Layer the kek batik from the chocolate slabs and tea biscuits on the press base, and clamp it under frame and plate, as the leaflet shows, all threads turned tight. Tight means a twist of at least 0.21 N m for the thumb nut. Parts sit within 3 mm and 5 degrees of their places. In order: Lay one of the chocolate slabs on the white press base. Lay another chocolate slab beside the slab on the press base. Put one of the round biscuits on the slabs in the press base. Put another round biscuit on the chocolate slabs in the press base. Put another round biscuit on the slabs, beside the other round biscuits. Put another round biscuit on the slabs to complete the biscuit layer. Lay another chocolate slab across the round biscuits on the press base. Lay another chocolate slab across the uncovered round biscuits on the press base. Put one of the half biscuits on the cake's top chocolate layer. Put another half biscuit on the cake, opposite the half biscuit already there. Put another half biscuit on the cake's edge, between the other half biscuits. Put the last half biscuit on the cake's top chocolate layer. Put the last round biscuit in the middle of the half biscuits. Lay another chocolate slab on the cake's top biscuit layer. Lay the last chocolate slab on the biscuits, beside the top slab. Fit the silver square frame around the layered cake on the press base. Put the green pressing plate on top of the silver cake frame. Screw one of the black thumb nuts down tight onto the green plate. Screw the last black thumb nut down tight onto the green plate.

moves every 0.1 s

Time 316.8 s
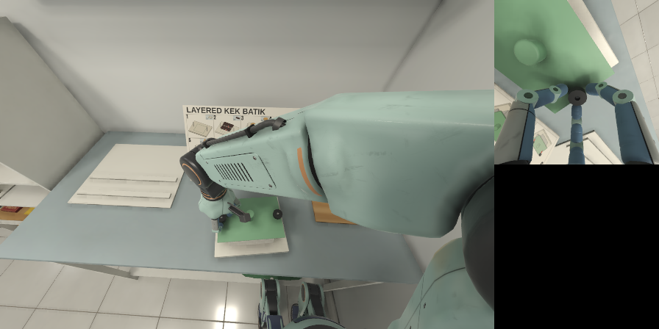C550 R483621299500600500414500449033t500476646i522512647m478513647e539512253

R500500500500444500500
R500500500500445500500
R500500500500445501500
R500501500500445501500
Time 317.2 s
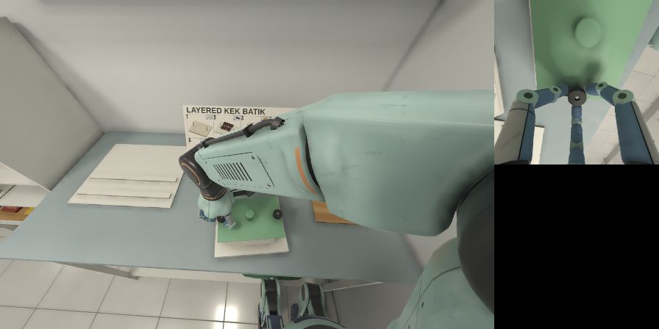C550 R482620299500600499480499402033t500476646i522512647m478513647e539512253

R500501500501445501500
R500500500501445500500
R500499500500448500500
R500500500500467500500
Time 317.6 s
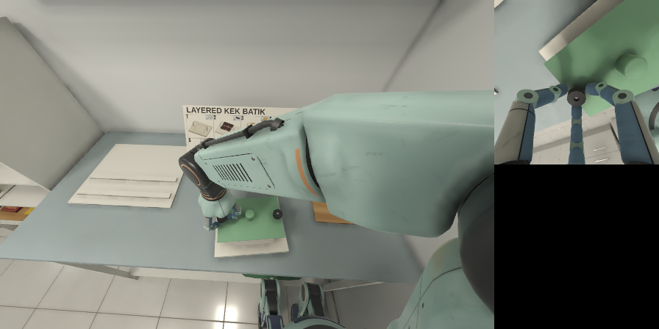C550 R482621299500600500549500413033t500476646i522512647m478513647e539512253

hold
hold
hold
R500500500500501500500t500504501i495497500m505497500
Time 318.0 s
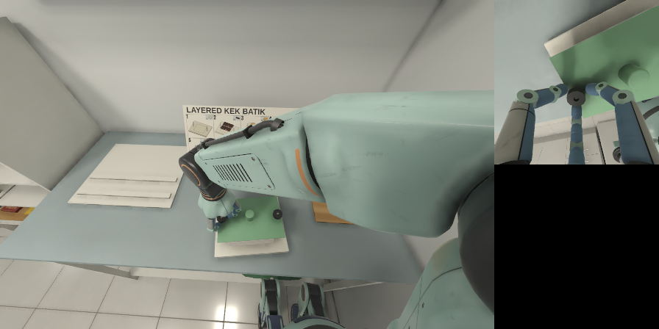C550 R482621299500600500565500424033t500476646i522512647m478513647e539512253

R500500500500503500500
R500500500500509500500t500505500i495497500m505497500
R500500500500518500500t500506500i495497500m501500500
R500500500500535500500t500503499i497499499m504497498
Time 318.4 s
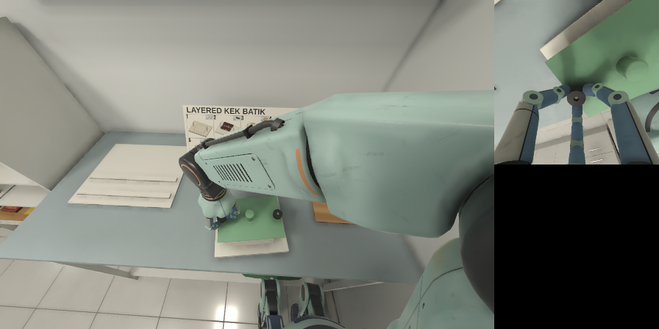C550 R482621299500600500547500412025t500480648i518509648m482512648e539512253

R500500500500550500500t500505497i492497496m508494496
R500500500500557500500t500508496i489495494m512491494
R500500500500559500500t500509496i488495494m512491494
R500500500500559500500t500509496i487494493m513490493
